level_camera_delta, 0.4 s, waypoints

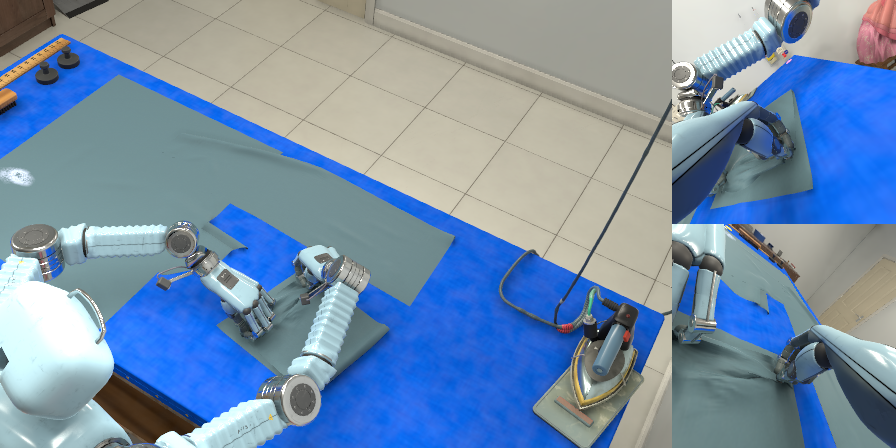R 16 1458 1179, 1 100 -3, -41 4 91, 0, tips 16 84 124, 24 93 125, 6 98 127, -11 94 123, -28 97 106. L -117 1460 1044, 2 100 -1, -87 3 49, 0, tips 16 -83 125, 24 -97 126, 6 -98 126, -11 -96 122, -28 -99 106. Camera 1478, 4 73 68, 100 -5 0

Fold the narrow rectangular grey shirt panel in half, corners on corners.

R496502504500500500501t501503499i500499500m500498499r500500500l500500500 L497501504500500500501t501495498i499503499m500501500r500500500l500499500
